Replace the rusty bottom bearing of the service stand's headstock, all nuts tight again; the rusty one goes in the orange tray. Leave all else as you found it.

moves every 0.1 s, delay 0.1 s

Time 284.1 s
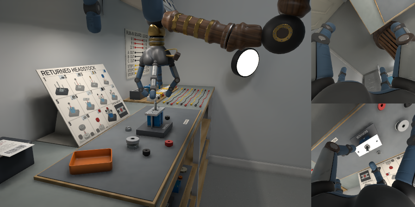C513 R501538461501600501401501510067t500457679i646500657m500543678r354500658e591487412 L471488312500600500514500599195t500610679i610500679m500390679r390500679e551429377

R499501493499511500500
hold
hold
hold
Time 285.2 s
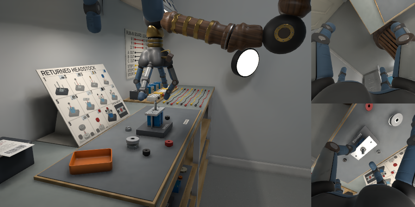C513 R499540457500600499405501531067t500457679i646500657m500543678r354500658e591487411 L471488312500600500514500599195t500610679i610500679m500390679r390500679e551429377

R501527498
R501526499
R501523499
R501519499
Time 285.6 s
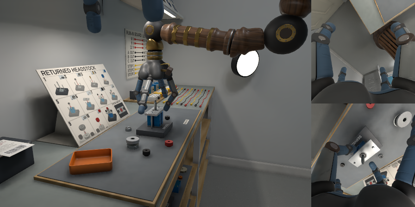C513 R499551457501600499405501531067t500457679i646500657m500543679r354500658e592487411 L471488312500600500514500599195t500610679i610500679m500390679r390500679e551429377

R501513499501500501500
R501508499
R501503498
hold
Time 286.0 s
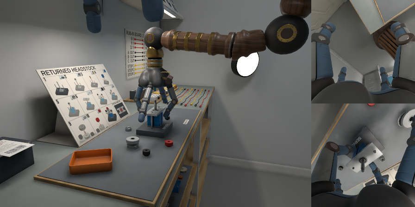C513 R499558457501600500405501531067t500457679i646500657m500543679r354500658e592487411 L471488312500600500514500599195t500610679i610500679m500390679r390500679e551429377

hold
hold
Rt500505500m500496500
hold
Rt500505500m500496500
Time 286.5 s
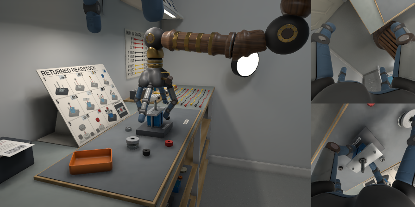C513 R499558457500600500405500531062t500460679i646500657m500541679r354500658e593487411 L471488312500600500514500599195t500610679i610500679m500390679r390500679e551429377

Rt500505500m500496500
Rt500504500m500496500
Rt500505500m500496500
Rt500505500m500496500
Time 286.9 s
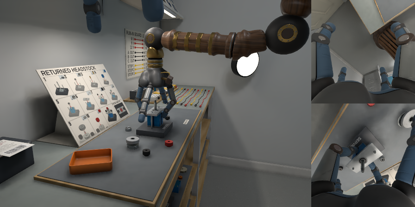C513 R499558457500600500405500531051t500466679i646500657m500537679r354500658e593487411 L471488312500600500514500599195t500610679i610500679m500390679r390500679e551429377

Rt500505500m500496500
Rt500499500m500496500
Rt500498500m500496500
Rt500501500m500499500
Rt500507498i498500502m500494497r502500502
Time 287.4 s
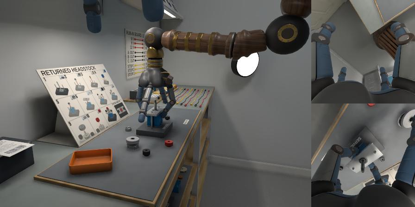C513 R499558457500600500405500531045t500467679i646500657m500532679r354500658e593487411 L471488312500600500514500599195t500610679i610500679m500390679r390500679e551429377

Rt500512496i496500504m500487494r507500506
Rt500513494i492500506m500483492r508500506
R501493499i492500506r508500506
R501482499t500512494i492500506r508500506
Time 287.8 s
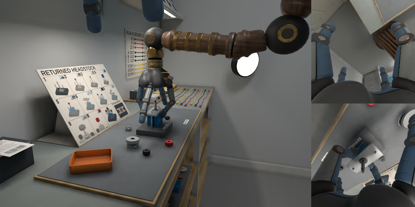C513 R499558457500600500405500531040t500471679i641500661m500530678r360500662e593487411 L471488312500600500514500599195t500610679i610500679m500390679r390500679e551429377

R501471499i492500505r508500505
R501464499t500511495i492500505m501484492r508500505
R501459499i492500505r508500505
R500458499i493500504r508500505
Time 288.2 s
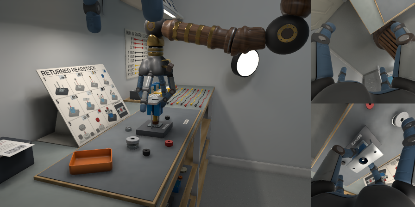C513 R499545457500600500405500531039t500472678i630500669m500530678r371500670e593487411 L471488312500600500514500599195t500610679i610500679m500390679r390500679e551429377

R500459500i493500504m500484493r509500505
R499458502i493500504m499484493r509500504
R494471512
R487496528i494500503r504500502
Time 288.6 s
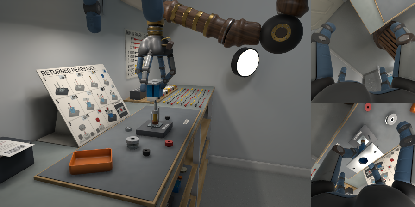C513 R498528458499600500405500531039t500472678i621500674m500530678r382500676e589486412 L471488312500600500514500599195t500610679i610500679m500390679r390500679e551429377

R482517538
R481528538
R482532536
R484532534
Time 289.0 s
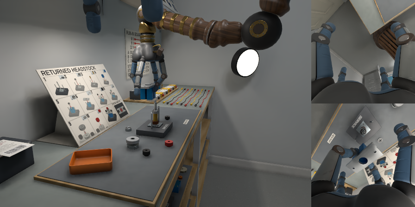C513 R492535472501600499405501531039t500472678i617500676m499530678r384500677e578484417 L471488312500600500514500599195t500610679i610500679m500390679r390500679e551429377

R485531533
R486529531
R487528526
R491528520
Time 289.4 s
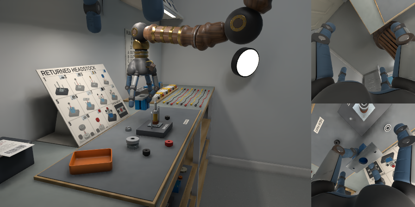C513 R484550487501600499405502531039t500472678i617500676m499530678r384500677e567479425 L471488312500600500514500599195t500610679i610500679m500390679r390500679e551429377

R495525512
R498521505
R499516501
R501511499
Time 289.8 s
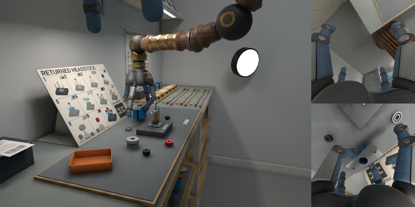C513 R481562494501600499405501531039t500472678i617500676m499530678r384500677e562476430 L471488312500600500514500599195t500610679i610500679m500390679r390500679e551429377

R501505498
hold
hold
R501498499
hold
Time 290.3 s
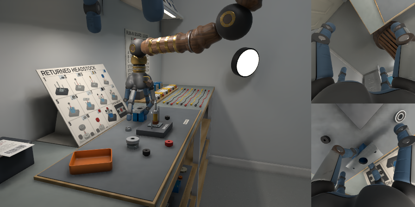C513 R481566494500600500405500531039t500472678i617500676m499530678r384500677e562476430 L471488312500600500514500599195t500610679i610500679m500390679r390500679e551429377

R501499499t500506498m501492497
Rt500501500m500499500
Rt500499500m500501500
Rt500499499m500502499
Rt500498499m500502499
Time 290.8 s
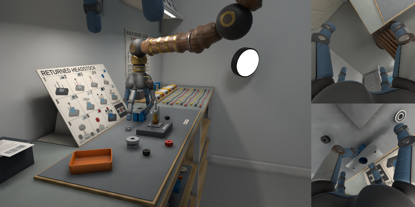C513 R481566494500600500405500531042t500470679i617500676m499532679r384500677e562476430 L471488312500600500514500599195t500610679i610500679m500390679r390500679e551429377

Rt500498500m500502500
Rt500490500i512500494m500509501r487500494
Rt500488500i520500489m500510501r480500489
Rt500492500i520500488r481500489
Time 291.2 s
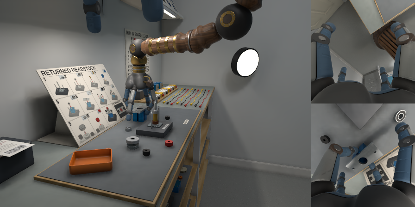C513 R481566494500600500405500531055t500463679i623500673m500538679r377500674e562476430 L471488312500600500514500599195t500610679i610500679m500390679r390500679e551429377

Ri516500489r486500490
Ri510500492r489500491
Ri506500495r495500496
R501494499i502500498r495500496
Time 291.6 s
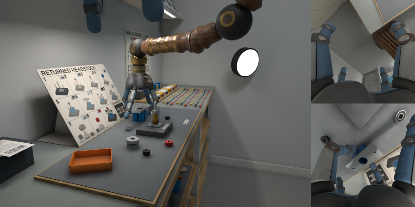C513 R481566494500600500405500531066t500457679i643500660m500543679r360500663e562476430 L471488312500600500514500599195t500610679i610500679m500390679r390500679e551429377

R501487499i504500496r495500496
R501481498r497500497
R501476498i504500496
R501475499i505500496r498500498
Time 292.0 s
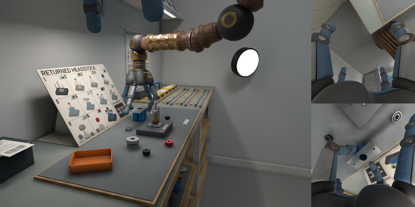C513 R481560494500600500405500531066t500457679i643500661m500543679r356500659e563476429 L471488312500600500514500599195t500610679i610500679m500390679r390500679e551429377

R501478500
R500485499i502500498
R500492499
hold
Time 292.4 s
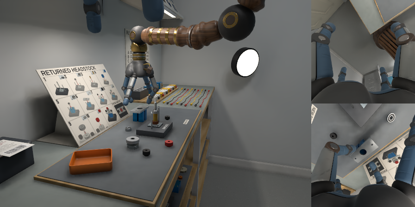C513 R481552494500600500405500531066t500457679i646500657m500543679r354500658e563477429 L471488312500600500514500599195t500610679i610500679m500390679r390500679e551429377

hold
hold
Rt500497501i499500501m500503501r502500501
Rt500481505i490500508m500519505r510500508
Rt500457505i478500515m500543505r522500515
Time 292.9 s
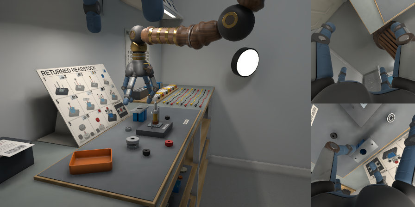C513 R481552494500600500405500531071t500455680i645500658m500545680r356500659e563477429 L471488312500600500514500599195t500610679i610500679m500390679r390500679e551429377

Rt500446500i470500517m500556499r530500517
Rt500457495i474500513m501546494r526500513
Rt500476495i485500507
Rt500490497r506500503
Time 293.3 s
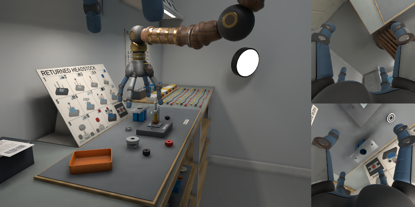C513 R481552494500600500405500531188t500396681i613500677m500604681r387500677e563477429 L471488312500600500514500599195t500610679i610500679m500390679r390500679e551429377

hold
Rm500501500
Rt500503500i499500500m500498500r502500500
R501492499500498500500t500512500i493500500m500492500r507500500
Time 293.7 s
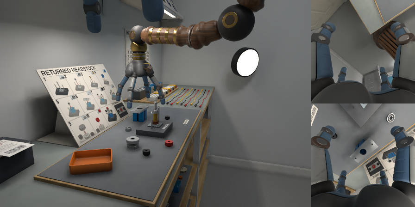C513 R481552494500600500405500531195t500390679i610500679m500609679r390500679e563477429 L471488312500600500514500599195t500610679i610500679m500390679r390500679e551429377

R501483498500495500500t500512500i488500500m500487500r512500500
R502478496500493500500t500509500i489500500m500488500r511500500
R504477494500491500500t500506500i490500500m500488500r511500500
R506479490500490500500t500505500i489500500m500488500r511500500
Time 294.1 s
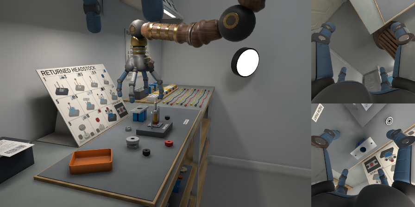C513 R481545493500600500403500523172t500404679i597500679m500595679r404500679e564477428 L471488312500600500514500599195t500610679i610500679m500390679r390500679e551429377

R507482486500490500500t500505500i489500500m500488500r511500500
R508486482500490499500t500506500i489500500m500488500r511500500
R510488480499490499500t500507500i489500500m500488500r511500500
R511492479499490500500t500508500i489500500m500488500r511500500
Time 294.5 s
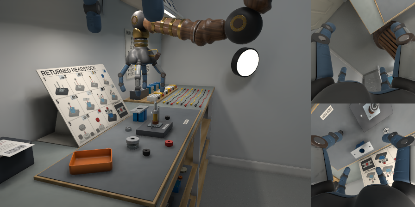C513 R484538487500600500400500507149t500411679i583500679m500580679r418500679e568479426 L471488312500600500514500599195t500610679i610500679m500390679r390500679e551429377

R510494479500490500500t500509500i489500500m500488500r511500500
R511496478500490499500t500509500i489500500m500488500r512500500
R511496478500490500500t500509500i488500500m500488500r512500500
R511497478499490500500t500509500i488500500m500488500r512500500
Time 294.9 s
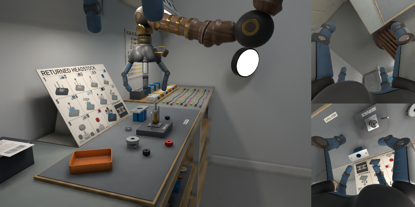C513 R489536478500600500400500492122t500423679i569500679m500565679r432500679e574482421 L471488312500600500514500599195t500610679i610500679m500390679r390500679e551429377

R511497477499490499500t500510500i488500500m500488500r512500500
R511497478500490500500t500511500i487500500m500488500r512500500
R511497478500490500500t500512500i487500500m500488500r513500500
R511497478500490500500t500512500i487500500m500488500r513500500
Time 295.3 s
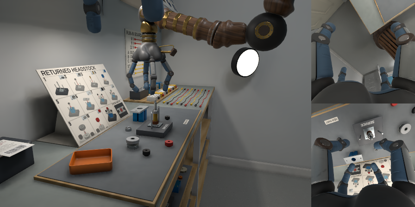C513 R493535468500600500403500476094t500436679i554500679m500550679r446500679e581484417 L471488312500600500514500599195t500610679i610500679m500390679r390500679e551429377

R511497478500490500500t500513500i487500500m500488500r513500500
R511502479499490499500t500513500i487500500m500488500r513500500
R509508481499490499500t500513500i486500500m500488500r513500500
R507511487500492500500t500513499i492500499m500494499r506500499
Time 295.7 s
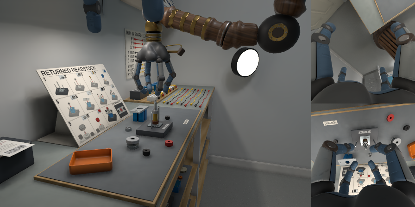C513 R497534460500600500407500463067t500451679i540500680m500537679r460500679e588486413 L471488312500600500514500599195t500610679i610500679m500390679r390500679e551429377

R504511493500495500500t500513499i493500499m500495499r507500499
R502508497t500509500i498500499m500499500r502500499
Rt500501499i492500498m500493498r507500498
R501499499t500501500i498500500m500499500r502500500
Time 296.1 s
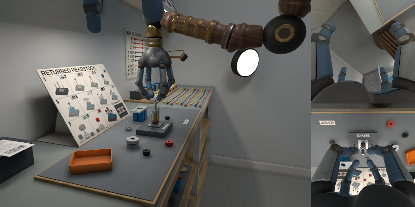C513 R499540457501600500411501455043t500467679i530500679m500530679r470500678e591487412 L471488312500600500514500599195t500610679i610500679m500390679r390500679e551429377

Rt500501500r501500500
Rt500506498i495500497m500495497r505500497
Rt500502501i501500501m500501501r499500501
Rt500501500i498500500m500499500r501500500
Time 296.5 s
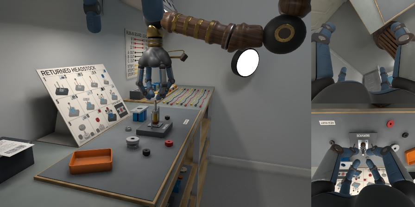C513 R499539457501600500410501455036t500470677i525500677m500526677r474500677e591487412 L471488312500600500514500599195t500610679i610500679m500390679r390500679e551429377

Rt500504498i493500497m500493497r507500497
Rt500501500i500500499m499500500r500500501
Rt500504499i496500498m500496498r504500498
Rt500507497i492500496m500491496r509500496
Rt500499502i505500503m500505503r495500502
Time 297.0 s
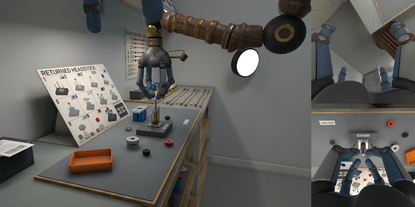C513 R499539457501600500410501456031t500473678i523500676m500524676r476500677e591487412 L471488312500600500514500599195t500610679i610500679m500390679r390500679e551429377

Rt500496503m500508504r492500504
Ri509500504m500509504
R501501499
R501508499
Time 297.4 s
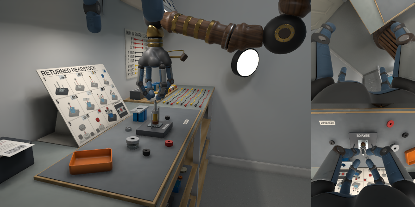C513 R499539457501600500410501456036t500472679i527500679m500527679r472500679e591487412 L471488312500600500514500599195t500610679i610500679m500390679r390500679e551429377

R501517498
R501524498
R501527499
R501525499
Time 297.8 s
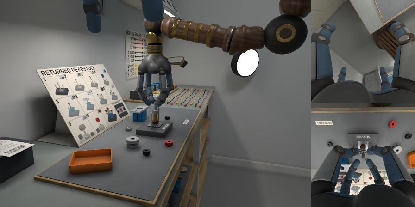C513 R499547457501600500410501456037t500472679i529500679m500528679r472500679e592487411 L471488312500600500514500599195t500610679i610500679m500390679r390500679e551429377

R501522499
R501518498
R501514498
R501509499
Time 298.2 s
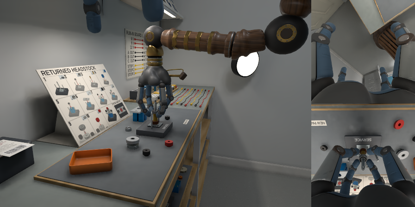C513 R499557457501600500410501456037t500472679i529500679m500528679r472500679e592487411 L471488312500600500514500599195t500610679i610500679m500390679r390500679e551429377

R501506499
hold
hold
hold
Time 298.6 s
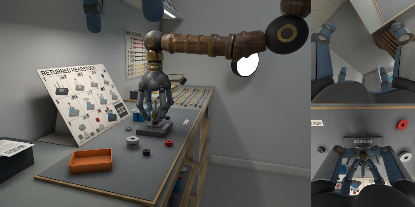C513 R499561457501600500410501456037t500472679i529500679m500528679r472500679e593487411 L471488312500600500514500599195t500610679i610500679m500390679r390500679e551429377

Rt500506500i495500500m500495500r505500500
hold
Rt500506500i494500500m500494500r506500500
Rt500506500i494500500m500494500r506500500
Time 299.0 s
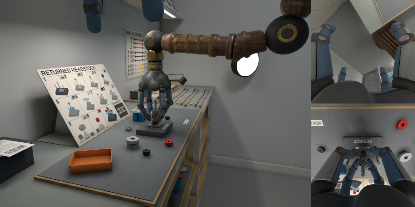C513 R499561457501600500410501456028t500477679i525500679m500524679r475500679e593487411 L471488312500600500514500599195t500610679i610500679m500390679r390500679e551429377

Rt500506500i494500500m500494500r506500500
Rt500506500i494500500m500494500r506500500
Rt500506499i494500499m500494499r506500499
Rt500501499i494500499m500494499r506500499
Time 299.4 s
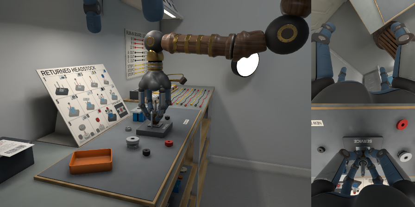C513 R499561457501600500410501456015t500483680i518500680m500518680r482500680e593487411 L471488312500600500514500599195t500610679i610500679m500390679r390500679e551429377

Rt500503499i498500499m500498499r502500499
Rt500506497i495500497m500493496r506500496
Rt500509496i490500495m500489494r511500494
Rt500511494i487500493m500486492r514500492
R500493499i488500493m500487493r513500493
R500483499
R501473499t500510495
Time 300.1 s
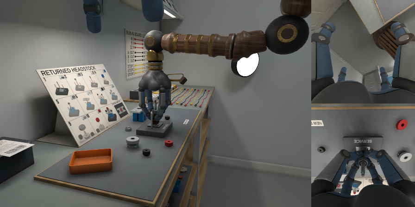C513 R499560457501600500410501456012t500485679i516500679m500516679r484500679e593487411 L471488312500600500514500599195t500610679i610500679m500390679r390500679e551429377

R501466499
R500462499
R500461499
R497463496
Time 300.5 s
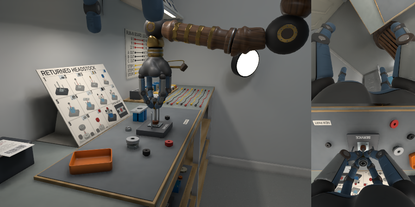C513 R499546457500600500410500456012t500485680i515500679m500516679r484500679e592487411 L471488312500600500514500599195t500610679i610500679m500390679r390500679e551429377

R490467492500501500500
R481482487500503500500
R472506480500504499500
R466523477500504499500
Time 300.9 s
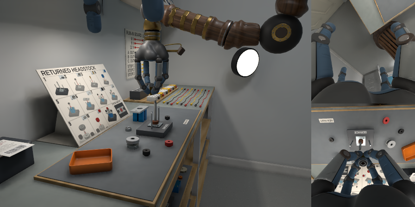C513 R496534455500600500410500457012t500485680i515500679m500516679r484500679e588486412 L471488312500600500514500599195t500610679i610500679m500390679r390500679e551429377

R466530477500503500500
R468531478500503501500
R469531477500504501500
R471530478500504501500
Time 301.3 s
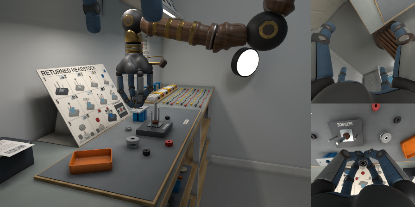C513 R481545445502600500408502462012t500485680i515500679m500516679r484500679e578484413 L471488312500600500514500599195t500610679i610500679m500390679r390500679e551429377

R473529480500504502500
R477528484500504502500
R484527488500504502500
R491524492500503501500
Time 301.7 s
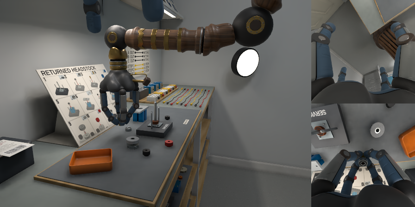C513 R467560436502600500405502468012t500485679i515500679m500516679r484500679e568481413 L471488312500600500514500599195t500610679i610500679m500390679r390500679e552429378

R496521495
R499516497
R501511499
R501505499
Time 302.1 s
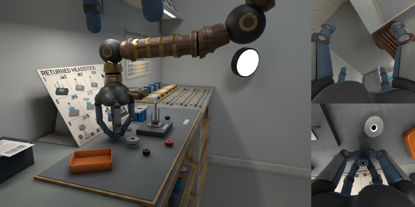C513 R464570434502600500404502471012t500485679i515500679m500516679r484500679e564479414 L471488312500600500514500599195t500610679i610500679m500390679r390500679e552429378

R501501499500501501500
hold
hold
R501499499t500509495i490500495m499488493r511499494
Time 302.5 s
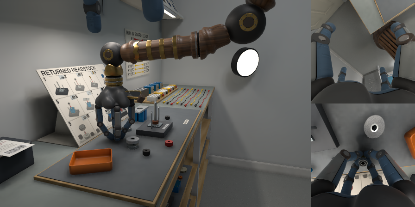C513 R464572434501600500404501472012t500485679i515500679m500516679r484500679e564479414 L471488312500600500514500599195t500610679i610500679m500390679r390500679e552429378

Rt500504498i496500498m500494497r505500498
Rt500499500i501500500m501500500r499500500
Rt500499500m500501500
Rt500498500i501500500m500502500r498500500
Rt500498500i502500500r498500500
Rt500496500i504500500m500504500r496500500
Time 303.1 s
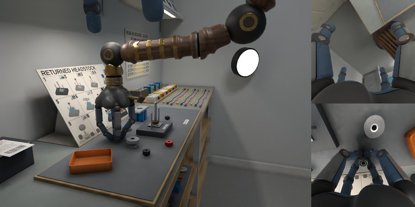C513 R464572434501600500404501472017t500482680i518500679m500519680r481500679e564480413 L471488312500600500514500599195t500610679i610500679m500390679r390500679e552429378

Rt500491499i509500499m500508499r491500499
Rt500490500i510500500m500509500r491500500
Rt500493499m500507500
hold
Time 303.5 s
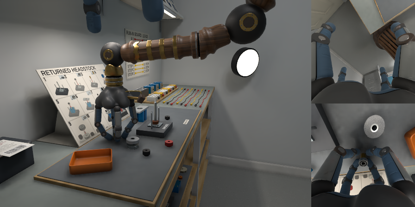C513 R464572434501600500404501472034t500473679i526500679m500527679r473500679e564480414 L471488312500600500514500599195t500610679i610500679m500390679r390500679e552429378

Rr499500500
hold
R501491499
R501481499
R501470499
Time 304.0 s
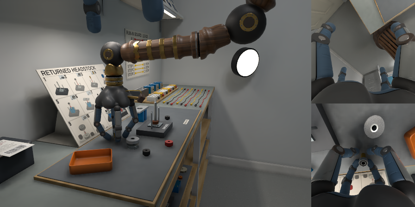C513 R464571434501600500404501472038t500471678i529500679m500529679r471500679e565480413 L471488312500600500514500599195t500610679i610500679m500390679r390500679e552429378

R502460500
R509457505500502500500
R520460511500505500500
R530467518500506499500
